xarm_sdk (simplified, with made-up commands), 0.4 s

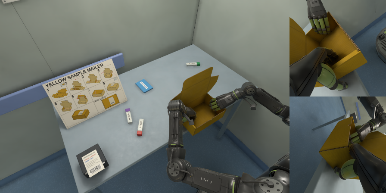R 495 -106 804, 47 11 -87, -6 99 10, 5, tips 12 38 123, 21 58 125, 4 59 124, -13 60 121, -28 60 109. L 504 109 800, 0 7 -100, -2 100 7, 80, tips 15 -1 124, 21 -95 125, 4 -95 124, -13 -87 122, -27 -90 109. Base. Camera 122 569 1687, 59 -30 -75, -50 -87 -5
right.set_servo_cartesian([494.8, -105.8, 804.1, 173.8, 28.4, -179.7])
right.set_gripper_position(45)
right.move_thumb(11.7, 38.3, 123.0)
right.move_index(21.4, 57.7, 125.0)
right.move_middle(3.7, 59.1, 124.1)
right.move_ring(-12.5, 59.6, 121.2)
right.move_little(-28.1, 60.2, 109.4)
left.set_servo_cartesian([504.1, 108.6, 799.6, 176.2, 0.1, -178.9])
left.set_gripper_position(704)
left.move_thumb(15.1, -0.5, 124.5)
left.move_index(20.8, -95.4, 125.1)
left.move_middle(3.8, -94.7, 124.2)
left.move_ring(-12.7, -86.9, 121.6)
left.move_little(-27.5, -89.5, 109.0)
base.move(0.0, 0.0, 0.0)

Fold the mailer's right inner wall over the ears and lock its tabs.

right.set_servo_cartesian([495.2, -104.4, 796.7, 178.0, 25.2, -178.9])
right.set_gripper_position(0)
right.move_thumb(20.7, 77.4, 100.0)
right.move_index(19.5, 37.3, 114.8)
right.move_middle(4.9, 48.8, 120.1)
right.move_ring(-11.6, 54.4, 120.0)
right.move_little(-27.1, 57.8, 108.9)
left.set_servo_cartesian([510.2, 117.4, 853.1, 177.8, -0.8, -178.9])
left.set_gripper_position(734)
left.move_thumb(15.1, 1.7, 124.5)
left.move_index(21.1, -95.8, 125.4)
left.move_middle(4.0, -95.9, 125.6)
left.move_ring(-12.7, -96.9, 121.6)
left.move_little(-27.5, -97.5, 106.0)
base.move(0.0, 0.1, 0.0)
